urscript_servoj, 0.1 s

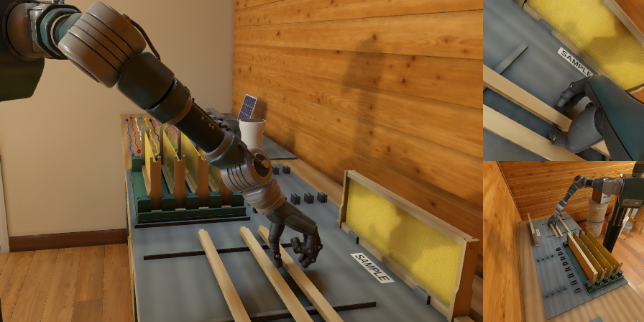R joints 91 129 -132 89 55 -15 44, 105 -686 902, -1 -1 -100, 61 -79 0, 36, tips 15 21 124, 24 73 125, 6 72 126, -10 40 66, -21 39 60. Torso joints 829. Base. Camera -715 -898 1323, 90 36 -25, 38 -93 3
servoj([1.5918, 2.2501, -2.3080, 1.5564, 0.9541, -0.2611, 0.7746])
rq_move(158)
set_thumb([0.015, 0.021, 0.124])
set_index([0.024, 0.073, 0.125])
set_middle([0.006, 0.072, 0.126])
set_ring([-0.010, 0.040, 0.066])
set_little([-0.021, 0.039, 0.060])
set_torso([0.829])
set_base([0.000, 0.000, 0.0000])

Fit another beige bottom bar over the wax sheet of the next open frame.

servoj([1.6089, 2.2447, -2.3456, 1.5280, 0.9538, -0.2242, 0.7653])
rq_move(212)
set_thumb([0.015, 0.032, 0.124])
set_index([0.024, 0.061, 0.125])
set_middle([0.006, 0.060, 0.126])
set_ring([-0.010, 0.041, 0.066])
set_base([0.000, 0.000, -0.0002])
